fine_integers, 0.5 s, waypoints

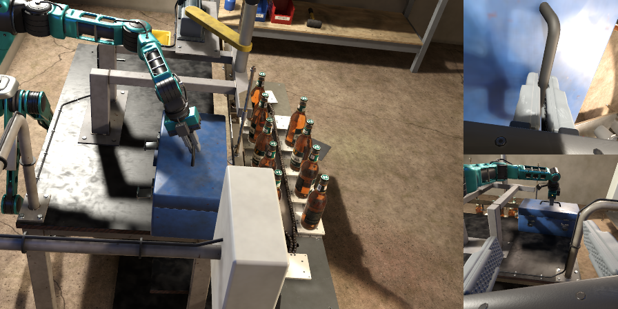R 350 -58 407, -8 99 -7, 96 9 26, 94. L 376 722 194, 3 43 -90, 3 90 43, 10. Camera 1567 627 1177, -76 13 -64, 6 99 14
35003,-5779,40742,-10489,-14874,-13074,9400,37633,72243,19379,583,30389,6835,959

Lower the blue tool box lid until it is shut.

34970,-5791,40748,-10489,-14873,-13073,9400,37633,72245,19380,624,30393,6841,3656
